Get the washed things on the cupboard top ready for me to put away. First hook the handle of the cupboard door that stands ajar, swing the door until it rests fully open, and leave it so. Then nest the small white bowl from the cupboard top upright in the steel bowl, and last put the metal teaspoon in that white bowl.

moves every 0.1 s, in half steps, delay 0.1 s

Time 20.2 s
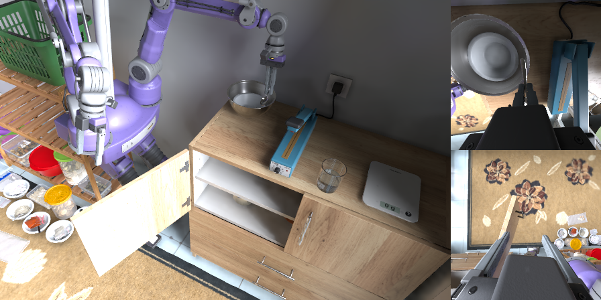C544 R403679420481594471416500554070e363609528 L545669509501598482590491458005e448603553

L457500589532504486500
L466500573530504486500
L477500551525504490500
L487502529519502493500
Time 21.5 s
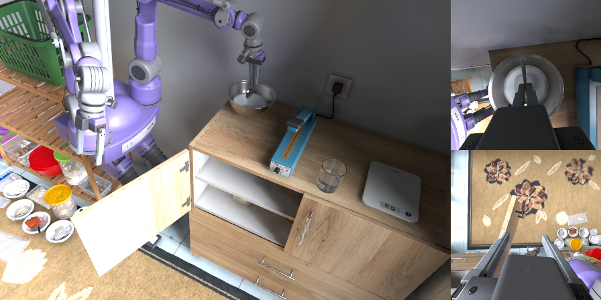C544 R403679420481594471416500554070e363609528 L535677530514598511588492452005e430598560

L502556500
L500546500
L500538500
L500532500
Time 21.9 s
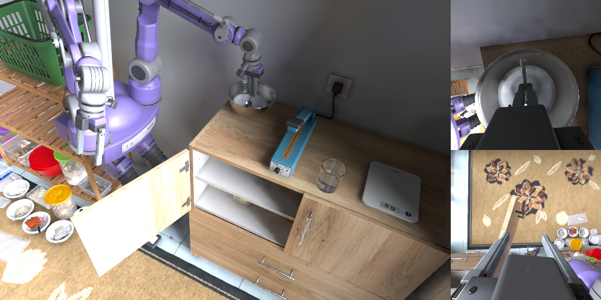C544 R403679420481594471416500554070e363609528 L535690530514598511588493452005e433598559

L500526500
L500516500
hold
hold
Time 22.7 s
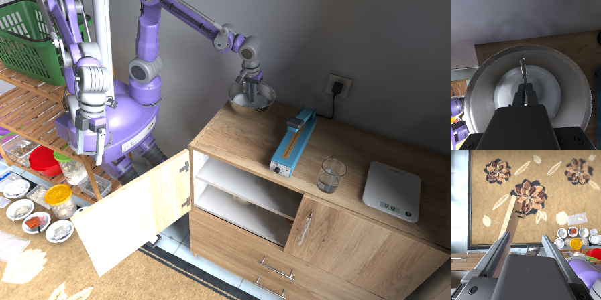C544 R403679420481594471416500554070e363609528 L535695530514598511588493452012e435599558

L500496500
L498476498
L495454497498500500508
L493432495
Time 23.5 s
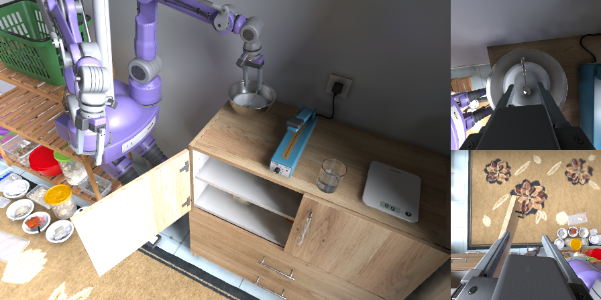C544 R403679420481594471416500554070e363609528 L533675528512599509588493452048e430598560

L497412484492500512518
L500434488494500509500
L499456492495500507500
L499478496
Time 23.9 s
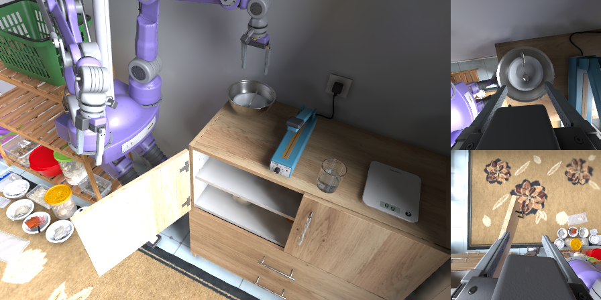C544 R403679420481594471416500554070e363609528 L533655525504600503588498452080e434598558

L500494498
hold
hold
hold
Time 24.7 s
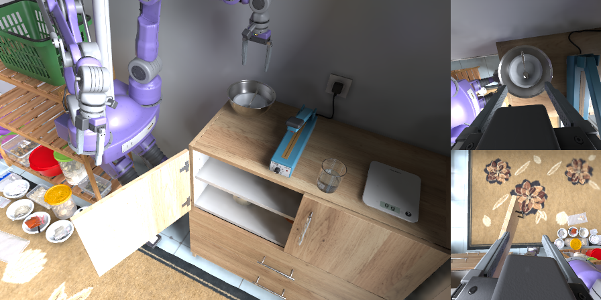C544 R403679420481594471416500554070e363609528 L532653524503600503588498452080e434599558

hold
hold
hold
hold
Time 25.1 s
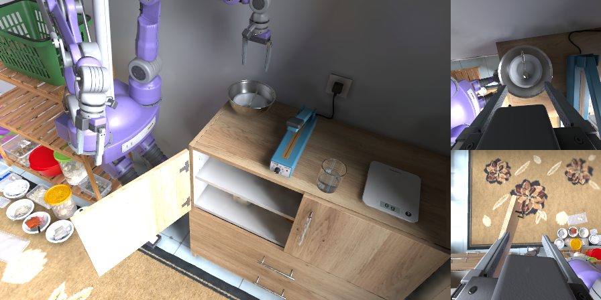C544 R403679420481594471416500554070e363609528 L532653524503600503588498452080e434599558

done
